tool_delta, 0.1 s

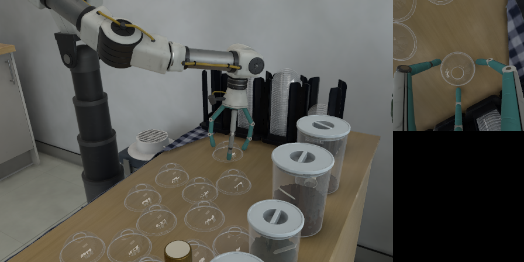R 80 560 1057, -13 99 -6, 7 7 100, 100, tips 0 -57 199, 49 29 200, -48 28 199. Base. Camera 579, -2 42 91, 100 4 0

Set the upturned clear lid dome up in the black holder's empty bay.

R491505498498496500502t500500500i501500500m497501500
